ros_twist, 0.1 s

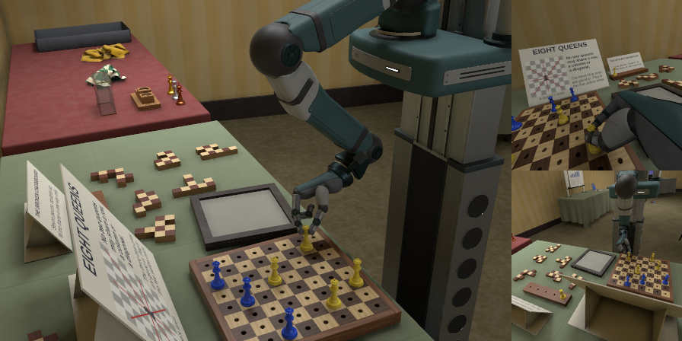R 332 88 79, 43 63 -65, 82 -57 0, 0, tips 16 36 124, 16 58 126, 7 44 67. Base. Camera 772 936 686, -32 -84 -44, -93 38 -3

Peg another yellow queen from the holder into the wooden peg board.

twist: {linear: {x: 0.000, y: 0.001, z: -0.006}, angular: {x: 0.00, y: 0.00, z: 0.00}}
gripper: {position: 0.000}
thumb: {thumb_x: 0.000, thumb_y: 0.000, thumb_z: 0.000}
index: {index_x: 0.000, index_y: 0.000, index_z: 0.000}
middle: {middle_x: 0.000, middle_y: 0.000, middle_z: 0.000}
cmd_vel: {linear: {x: 0.000, y: 0.000}, angular: {z: 0.00}}
